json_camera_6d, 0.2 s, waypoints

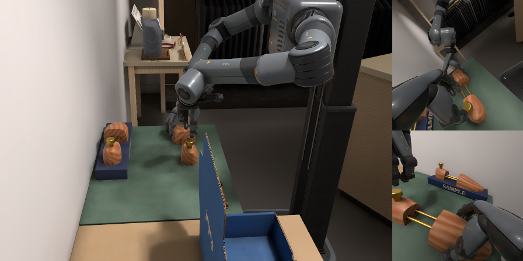R -51 4 1459, 6 100 5, -99 6 -16, 76, tips 17 1 124, 28 93 125, 6 94 124, -17 93 121. L -19 -4 1266, -2 89 46, 14 45 -88, 44, tips 18 -16 123, 26 -77 125, 6 -77 124, -13 -40 64. Base. Camera 703, 2 -89 -46
{"right": {"position": [-0.051, 0.004, 1.459], "rotation": [0.162, 0.037, -0.986, -0.985, 0.063, -0.160], "gripper": 0.076, "thumb": [0.017, 0.001, 0.124], "index": [0.028, 0.093, 0.125], "middle": [0.006, 0.094, 0.124], "ring": [-0.017, 0.093, 0.121]}, "left": {"position": [-0.019, -0.004, 1.266], "rotation": [0.989, -0.045, 0.139, 0.144, 0.454, -0.879], "gripper": 0.044, "thumb": [0.018, -0.016, 0.123], "index": [0.026, -0.077, 0.125], "middle": [0.006, -0.077, 0.124], "ring": [-0.013, -0.040, 0.064]}, "base": [0.000, 0.000, 0.000]}

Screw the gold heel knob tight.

{"right": {"position": [-0.050, 0.005, 1.459], "rotation": [0.163, 0.035, -0.986, -0.985, 0.065, -0.161], "gripper": 0.062, "thumb": [0.020, 0.036, 0.121], "index": [0.031, 0.074, 0.125], "middle": [0.006, 0.083, 0.124], "ring": [-0.022, 0.088, 0.121]}, "left": {"position": [-0.019, -0.010, 1.262], "rotation": [0.990, -0.051, 0.135, 0.143, 0.455, -0.879], "gripper": 0.043, "thumb": [0.018, -0.017, 0.123], "index": [0.026, -0.077, 0.125], "middle": [0.006, -0.077, 0.124], "ring": [-0.013, -0.041, 0.066]}, "base": [0.001, 0.000, -0.001]}
